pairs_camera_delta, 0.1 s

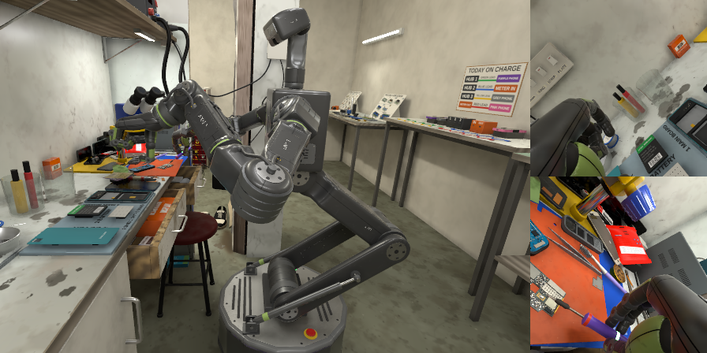R -366 -107 1278, -13 78 61, -89 -36 27, 8, tips 15 34 125, 23 57 126, 6 57 125, -10 42 56, -22 42 51. L -334 -47 715, -39 88 26, 92 40 1, 29, tips 16 -16 107, 16 -77 108, 6 -44 74, -10 -40 66, -21 -39 60. Base. Camera 1071, 5 -95 -30

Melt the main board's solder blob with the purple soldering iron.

R: position x=+0 y=+6 z=+2 grip=-8 thumb thumb_x=+1 thumb_y=+15 thumb_z=-5 index index_x=-1 index_y=-7 index_z=-3 middle middle_x=+0 middle_y=-7 middle_z=-4 ring ring_x=+0 ring_y=+0 ring_z=+0 little little_x=+0 little_y=+0 little_z=+0 | L: position x=+0 y=+0 z=+0 rotation rx=+0.0 ry=+0.0 rz=+0.1 grip=-1 thumb thumb_x=+0 thumb_y=+0 thumb_z=+0 index index_x=+0 index_y=+0 index_z=+0 middle middle_x=+0 middle_y=+0 middle_z=+1 ring ring_x=+0 ring_y=+0 ring_z=+1 little little_x=-1 little_y=+0 little_z=+0 | base forward=+0 left=+0 turn_left=+0.0
